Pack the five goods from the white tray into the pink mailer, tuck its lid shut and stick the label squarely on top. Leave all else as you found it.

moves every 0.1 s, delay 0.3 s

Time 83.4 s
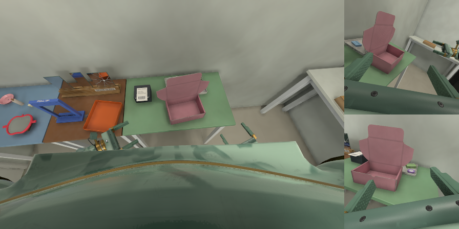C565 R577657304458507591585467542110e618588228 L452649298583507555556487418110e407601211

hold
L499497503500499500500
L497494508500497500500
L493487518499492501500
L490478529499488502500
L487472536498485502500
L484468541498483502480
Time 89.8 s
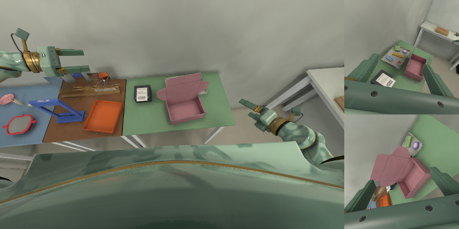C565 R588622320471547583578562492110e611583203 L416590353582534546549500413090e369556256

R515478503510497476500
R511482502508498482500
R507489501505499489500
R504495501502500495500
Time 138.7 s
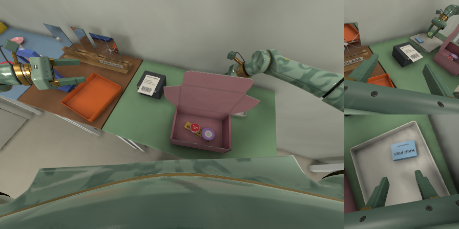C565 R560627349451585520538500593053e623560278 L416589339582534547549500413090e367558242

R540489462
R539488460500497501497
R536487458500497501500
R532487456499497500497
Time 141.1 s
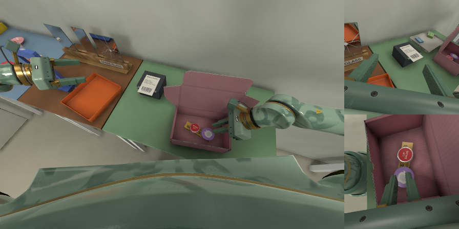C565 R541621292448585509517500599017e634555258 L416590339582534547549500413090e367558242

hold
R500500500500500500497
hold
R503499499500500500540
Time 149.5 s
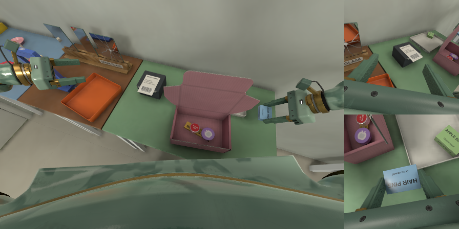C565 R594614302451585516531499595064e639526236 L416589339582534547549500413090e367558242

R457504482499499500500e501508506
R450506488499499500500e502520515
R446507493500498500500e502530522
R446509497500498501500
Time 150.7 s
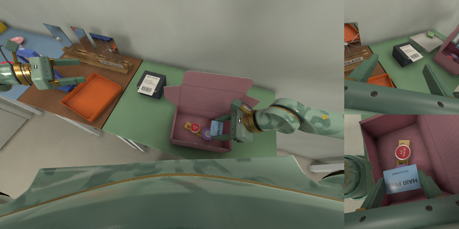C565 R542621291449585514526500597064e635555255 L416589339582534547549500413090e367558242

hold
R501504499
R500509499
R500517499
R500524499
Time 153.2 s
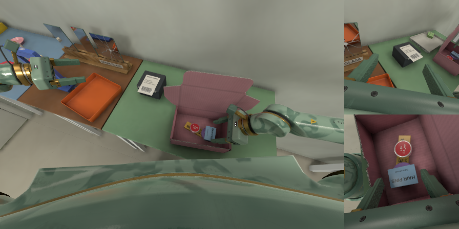C565 R546624290450585512525500597074e635553254 L416589339582534547549500413090e367558242

R549498496499495497500
R554498499498495496500
R555498505498494495500
R552498511498493494500
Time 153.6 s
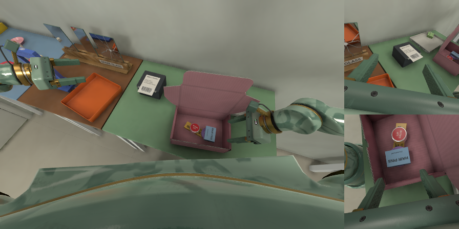C565 R563621289452587509520501598071e639537245 L416589339582534547549500413090e367558242

R545498518498493494500
R538498524499493494500
R530498532499492493500
R522498540500492492500
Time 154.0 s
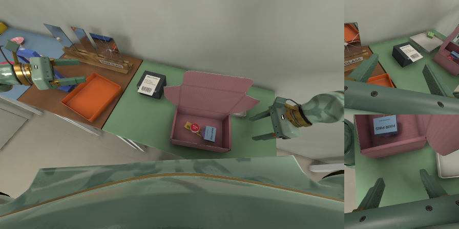C565 R585620294459591503511502599071e640530240 L416589339582534547549500413090e367558242

R514500548500492491500
R508502553501491491500
R501504555501492492500e485535543
R496506555501492493500e479529549
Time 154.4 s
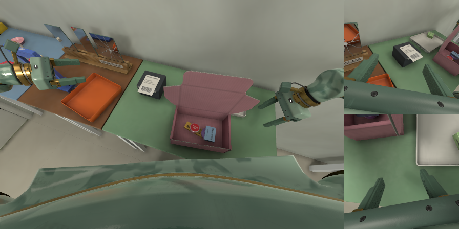C565 R595619310469595498500502600071e639540249 L416589339582534547549500413090e367558242

R491508555502492493500
R488510553502493494500
R486510550502494494500
R486509544502495495500
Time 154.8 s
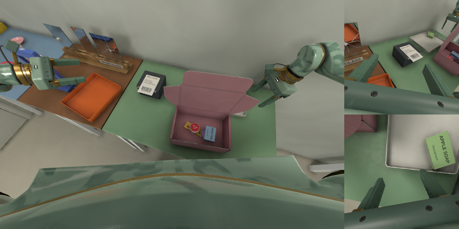C565 R595622333479598495488502599071e630554268 L416589339582534547550500413090e367558242

R488507532503496496500
R492505519
R496503509
hold
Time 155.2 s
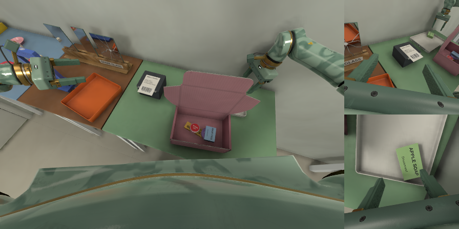C565 R589625351485599496481501598071e618558284 L416589339582534547549500413090e367558242

hold
R500499500
hold
hold
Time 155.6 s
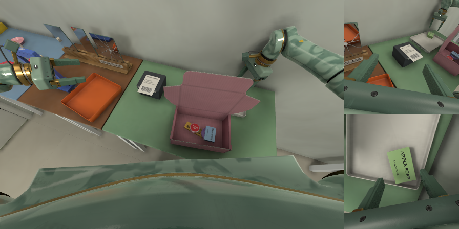C565 R588626354486599497480500598071e616559287 L416589339582534547549500413090e367558242

hold
R500499500
hold
R499499500500499500500
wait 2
R499504499
R497510499
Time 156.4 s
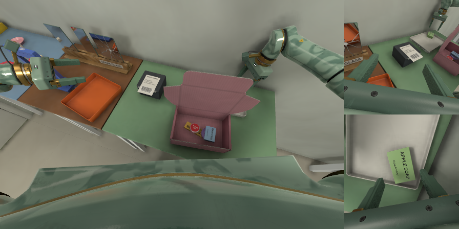C565 R588626354486599497479500598071e616559287 L416589339582534547549500413090e367558242

R494519499
R493525499
R494527499500499500500
R496524499
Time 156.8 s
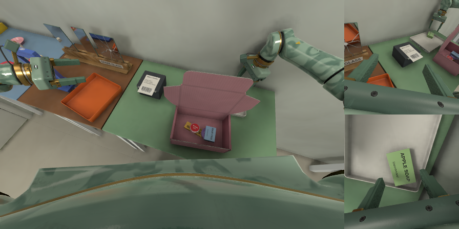C565 R587630354486599497479500598071e615561287 L416589339582534547549500413090e367558242

R497518499
R499512500
R500506500
hold
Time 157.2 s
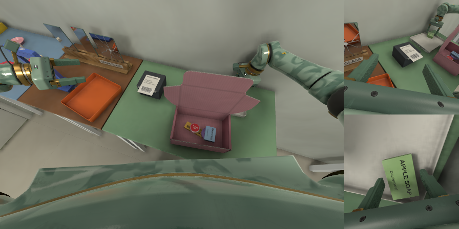C565 R585641353486599496478500598071e611566288 L416589339582534547549500413090e367558242

hold
R500499499500500500497
R500499500500500500496
hold
R500500500500500500497
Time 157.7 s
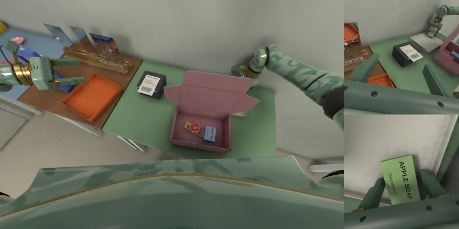C565 R585642354486599497478500598071e610566288 L416589339582534547549500413090e367558242

hold
R500499499500500500497
hold
R500499500500500500497
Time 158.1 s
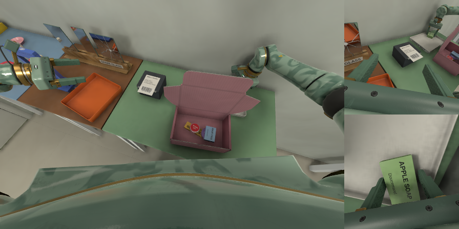C565 R585642354486599496478500598064e610567288 L416589339582534547549500413090e367558242

R500500500
hold
R500500499500500500497
hold
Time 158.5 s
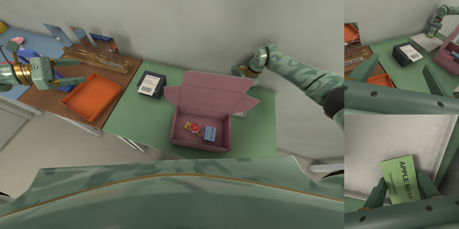C565 R585642354486599496478501598058e610566288 L416589339582534547549500413090e367558242

R500499500500500500497
hold
hold
hold
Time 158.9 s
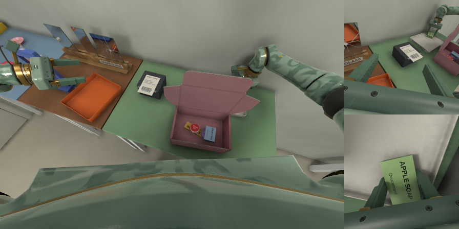C565 R585642354486599496478501598055e610566288 L416589339582534547549500413090e367558242

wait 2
R500493499
R501485498
R504478495
R506474489500501501500
R509476481
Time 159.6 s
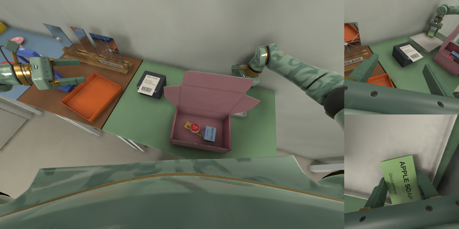C565 R585639353486599497479500598055e612565288 L416589339582534547549500413090e367558242

R513480472500501502500
R518483462500502503500
R521484454500503504500
R521483450499503504500
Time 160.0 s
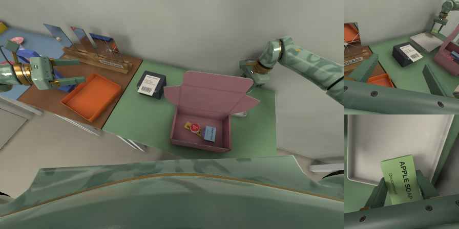C565 R589630346485599497480500598055e621560280 L416589339582534547549500413090e367558242

R520483449499504503500
R518484448498505503500
R515485447497506503500
R511486445496508502500
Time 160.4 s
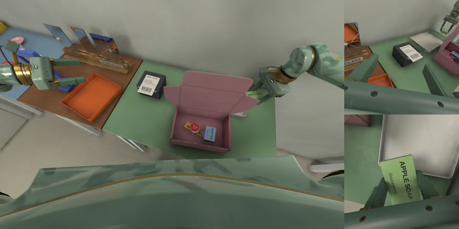C565 R597623326480598498485499599055e634550261 L416589339582534547549500413090e367558242

R507487445495510501500
R500490449494512500500
R493493454493513499500
R485496464493512498500
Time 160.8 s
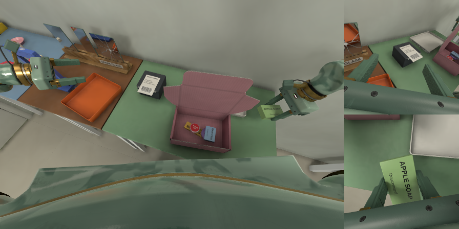C565 R602617303477597496496503600055e640533243 L416589339582534547549500413090e367558242

R477498473494510498500
R466501482496509498500
R456502489498508498500
R449503497499506498500
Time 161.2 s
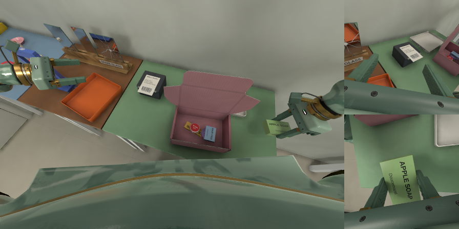C565 R596615287478597492514511598055e639525236 L416589339582534547549500413090e367558242

R446504504500504498500
R445506509502503498500
R446506512503502498500
R447505514503501498500e475553548
